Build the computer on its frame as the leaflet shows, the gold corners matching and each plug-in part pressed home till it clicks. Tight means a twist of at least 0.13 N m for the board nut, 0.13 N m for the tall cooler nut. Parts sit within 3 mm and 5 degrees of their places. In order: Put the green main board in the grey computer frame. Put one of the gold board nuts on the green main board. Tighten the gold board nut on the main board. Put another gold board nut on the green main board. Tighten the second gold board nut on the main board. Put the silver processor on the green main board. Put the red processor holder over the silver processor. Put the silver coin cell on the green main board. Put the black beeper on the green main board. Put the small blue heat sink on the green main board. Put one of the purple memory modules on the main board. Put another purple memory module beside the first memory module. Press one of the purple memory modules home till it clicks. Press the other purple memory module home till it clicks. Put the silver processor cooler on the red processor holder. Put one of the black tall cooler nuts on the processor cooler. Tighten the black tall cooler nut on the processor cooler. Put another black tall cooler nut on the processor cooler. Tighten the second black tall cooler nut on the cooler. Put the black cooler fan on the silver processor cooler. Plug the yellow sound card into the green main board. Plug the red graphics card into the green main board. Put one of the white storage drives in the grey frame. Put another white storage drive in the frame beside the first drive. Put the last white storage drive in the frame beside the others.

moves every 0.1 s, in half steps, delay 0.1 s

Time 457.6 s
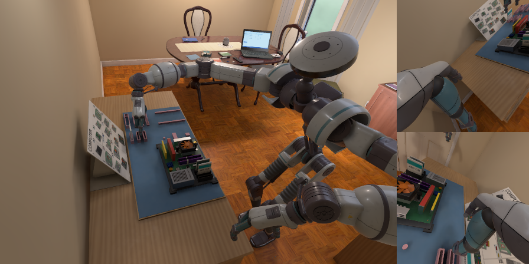C539 R433697500501600499510499401055t522506653i522609655m509554593e519641582 L565676341500600499600500500119t522514652i530370654m506370654e702611318

R426516543503470501500
R442518535504476502500
R459520524506482501500
R476522515506490501500
R489520505
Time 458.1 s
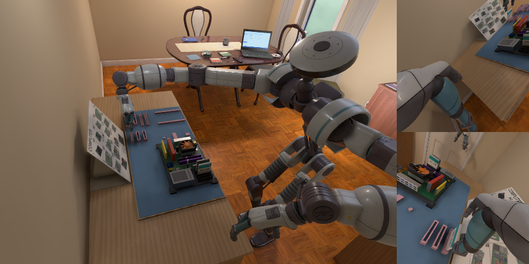C539 R417701509501600498532498405055t522506653i522609655m509554593e510642558 L565677341500600499600500500119t522514652i530370654m506370654e702611318

R498518501
hold
hold
hold
hold
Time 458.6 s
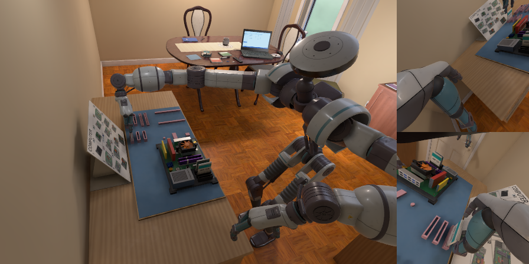C539 R416704509500600500533500406055t522506653i522609655m509554593e510643557 L565676341500600499600500500119t522514652i530370654m506370654e702611318

R499512503
R500522504501498502500
R499524503
R498514501
R500510500
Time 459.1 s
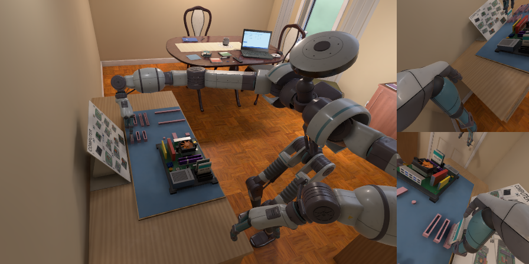C539 R416707510500600500534500406055t522506653i522609655m509554593e510644556 L565677341500600499600500500119t522514652i530370654m506370654e702611318

R502508499
hold
hold
hold
Rt500502500i500497500
Rt500504500i500495500
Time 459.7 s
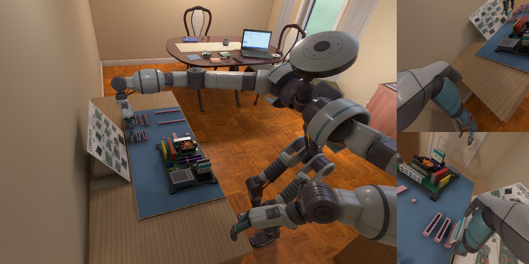C539 R416709510500600500534501406054t522507653i522609655m509554593e510645556 L565677341500600499600500500119t522514652i530370654m506370654e702611318

Ri500495500
Rt500504500i500495500
Rt500504500i500495500
Ri500495500
Rt500504500i500495500
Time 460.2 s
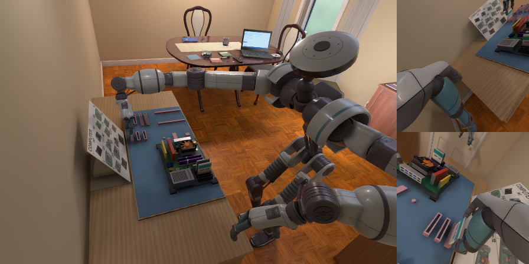C539 R416709510500600500534501406045t522512653i522601655m509554593e510645556 L565677341500600499600500500119t522514652i530370654m506370654e702611318

Rt500504500i500501500
Rt500505500i500494500m500500499
Rt501518498i502480498m500500497
Rt502530495i504467494m500499496
Rt502535493i505465492m500500496
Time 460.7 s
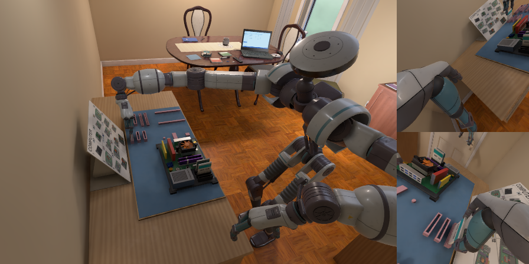C539 R416709510500600500534500406041t522515653i521599655m509554590e510645556 L565677341500600499600500500119t522514652i530370654m506370654e702611318

Rt502536493i505463492m500500496
Rm500500496
Rm500500496
Rm500500496
hold
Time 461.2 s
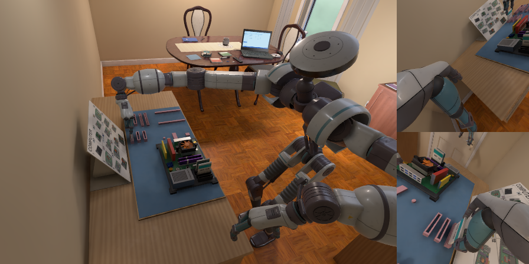C539 R416709510500600500534500406041t521516653i522599655m509554584e510645556 L565677341500600499600500500119t522514652i530370654m506370654e702611318

Rm500500496
hold
R500498500
R500494500m500501498
R498490501
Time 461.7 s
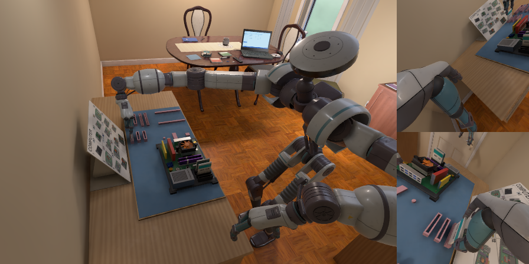C539 R416708510500600500534500406041t521515653i522599655m509555580e510645557 L565677341500600499600500500119t522514652i530370654m506370654e702611318

R498488501
R500488500
R500484500
R500480500
R500478500
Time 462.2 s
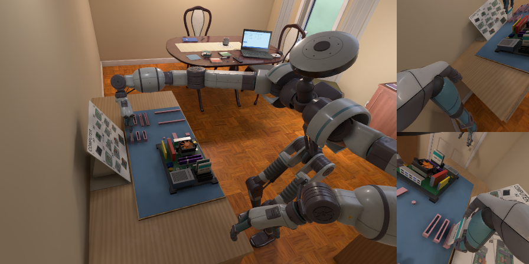C539 R416705510500600500534500406041t521515653i522599655m509555579e510643557 L565677341500600499600500500119t522514652i530370654m506370654e702611318

R500476500e497482502
R500472500
R500476500
hold
hold
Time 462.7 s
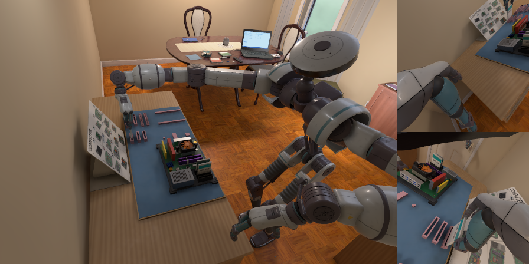C539 R416699510499600500534501406041t521515653i522599655m509555579e510640558 L565677341500600499600500500119t522514652i530370654m506370654e702611318

hold
R514494489500506500500
R531486478500514500500
R553482468500522500500
R568480461498526501500
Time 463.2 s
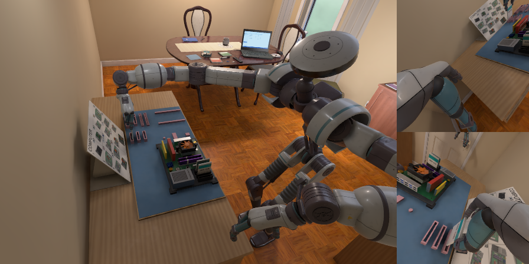C539 R422697506500600501526501403041t521515653i522599655m509555579e514640570 L564677341500600499600500500119t522514652i530370654m506370654e702611318

R578480452498530501500e542492602
R589476442497534499500e545484595
R600470433497540499500e549480590
R608466431497542499500e547478579
R609460429496542500500e538472563
